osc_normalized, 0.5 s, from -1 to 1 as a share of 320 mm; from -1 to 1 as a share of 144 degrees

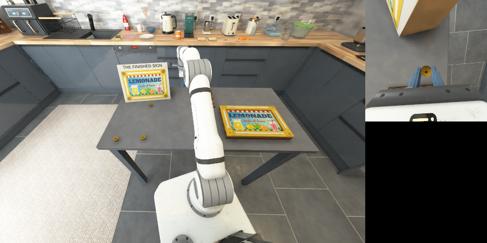R 754 -118 73, 0 0 -100, 95 -32 0, 26. Base. Head -18 50. Camera -3 127 595, 61 -20 -77, -31 -95 0

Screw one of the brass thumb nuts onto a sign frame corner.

[-0.313, -0.200, 0.097, -0.002, 0.001, 0.130, 0.98, 0.000, 0.000, 0.000, 0.000, 0.000]
